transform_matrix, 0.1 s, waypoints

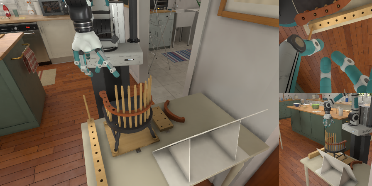R 440 -34 391, 1 1 -100, 54 -84 0, 19, tips 0 -18 147, 113 -37 129, 10 14 147, -10 15 146, -112 -37 130. Base. Camera 996 66 662, -81 12 -58, 15 99 0
matrix: 0.843 0.538 0.007 0.440 0.538 -0.843 0.008 -0.034 0.010 -0.002 -1.000 0.391; gripper: 0.019; thumb: 0.000 -0.018 0.147; index: 0.113 -0.037 0.129; middle: 0.010 0.014 0.147; ring: -0.010 0.015 0.146; little: -0.112 -0.037 0.130
base: 0.000 0.000 0.000

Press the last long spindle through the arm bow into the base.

matrix: 0.887 0.461 0.003 0.388 0.461 -0.887 0.003 -0.090 0.004 -0.001 -1.000 0.336; gripper: 0.020; thumb: 0.000 -0.017 0.146; index: 0.112 -0.036 0.130; middle: 0.010 0.015 0.147; ring: -0.010 0.014 0.146; little: -0.113 -0.037 0.129
